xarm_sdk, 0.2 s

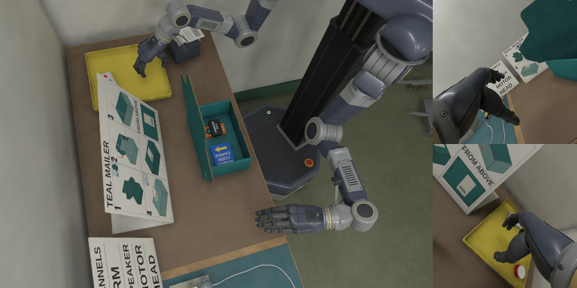R 520 -309 102, -2 -6 -100, 100 -6 -1, 65, tips 15 7 124, 24 87 125, 7 87 125, -10 41 66, -21 39 60. L 486 356 140, 55 -34 -76, -66 39 -64, 96, tips 15 12 123, 21 -106 124, 4 -106 125, -13 -107 122, -28 -104 102. Base. Camera 781 410 1058, -28 -33 -90, -84 54 6
right.set_servo_cartesian([519.5, -308.8, 101.6, -179.2, 3.4, 86.4])
right.set_gripper_position(577)
right.move_thumb(14.8, 6.7, 124.4)
right.move_index(23.8, 86.8, 125.4)
right.move_middle(6.6, 86.9, 125.3)
right.move_ring(-9.7, 40.6, 65.9)
right.move_little(-21.5, 39.4, 59.6)
left.set_servo_cartesian([485.9, 355.8, 139.8, -139.8, -0.3, -121.2])
left.set_gripper_position(850)
left.move_thumb(15.0, 12.0, 123.1)
left.move_index(21.1, -105.7, 124.2)
left.move_middle(4.0, -106.2, 125.3)
left.move_ring(-12.5, -106.9, 121.5)
left.move_little(-28.1, -104.4, 102.2)
base.move(0.0, 0.0, 0.0)

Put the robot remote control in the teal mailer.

right.set_servo_cartesian([563.7, -334.5, 95.9, -179.5, 2.8, 87.9])
right.set_gripper_position(580)
right.move_thumb(14.8, 6.5, 124.3)
right.move_index(23.8, 87.2, 125.4)
right.move_middle(6.6, 87.1, 125.3)
right.move_ring(-9.7, 40.6, 66.0)
right.move_little(-21.3, 39.5, 59.7)
left.set_servo_cartesian([485.9, 355.8, 139.8, -139.9, -0.3, -121.2])
base.move(0.1, -0.1, 0.0)
